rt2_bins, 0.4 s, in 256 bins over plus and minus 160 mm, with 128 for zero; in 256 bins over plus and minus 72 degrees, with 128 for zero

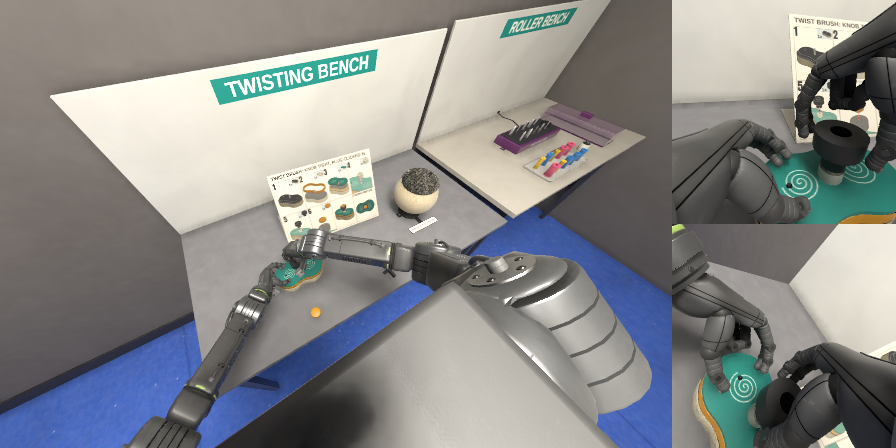R 500 -114 106, -1 -1 -100, 90 44 -1, 56, tips 13 4 105, 21 73 106, 5 73 105, -8 34 51, -18 33 46. L 501 -66 67, 9 -70 -70, -99 -3 -10, 42, tips 14 -12 104, 20 -67 105, 5 -67 105, -8 -34 56, -17 -33 50. Base. Head -31 52. Camera 113 -40 790, 53 -32 -79, -52 -85 0

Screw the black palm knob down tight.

0 128 127 128 128 128 205 82 128 129 128 127 128 128 128 128 128 128 127 129 128 128 128 128 128 128 128 128 128 134 128 128 128 128 128 128 128 128 128 128 128 128 128 128 128 128 128 128 128 128
